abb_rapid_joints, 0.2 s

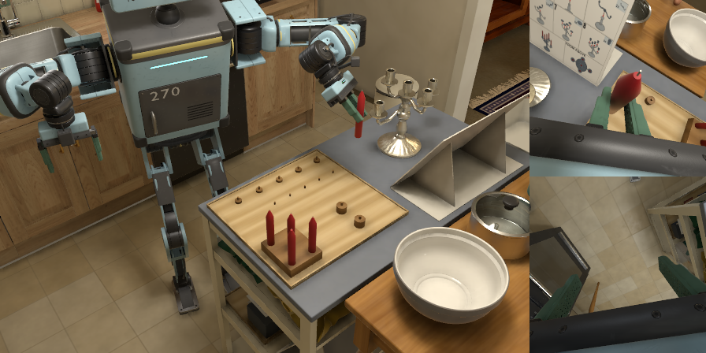R joints 137 72 -98 121 -73 100 -130, 379 -346 290, 0 0 -100, 0 100 0, 110. L joints 101 76 -72 130 50 -97 -95, 471 430 270, 56 42 -71, 61 -79 1, 20. Torso joints 459. Base. Camera 1551 -259 1077, -73 26 -63, 37 93 -4
T_ROB_R: MoveAbsJ [137.3,71.9,-98.5,121.3,-73.5,100.4,-129.8], vmax, fine, tool0;
T_ROB_R: g_MoveTo 110.0;
T_ROB_L: MoveAbsJ [101.4,76.5,-72.2,130.4,49.6,-96.7,-94.9], vmax, fine, tool0;
T_ROB_L: g_MoveTo 19.6;
Set_torso [459.1];
Set_base [0.0,0.0,0.0];

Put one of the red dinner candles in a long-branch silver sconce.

T_ROB_L: MoveAbsJ [102.0,85.1,-69.6,130.4,53.0,-93.8,-99.8], vmax, fine, tool0;
T_ROB_L: g_MoveTo 0.0;
